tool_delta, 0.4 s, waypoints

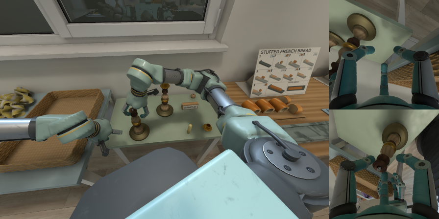R -146 408 355, -31 94 15, 5 18 -98, 52, tips 0 -33 147, 35 20 147, -25 16 147. L -255 467 270, -2 90 44, -54 36 -76, 50, tips 0 33 147, 29 -17 147, -29 -16 147. Base. Head -29 48. Camera 1318, 0 74 67, 100 0 0

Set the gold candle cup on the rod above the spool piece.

R532498469497504477505t500496500i497499500m493502499 L500500500500501500501t500501500i501499500m500500500 B500500500 E501500
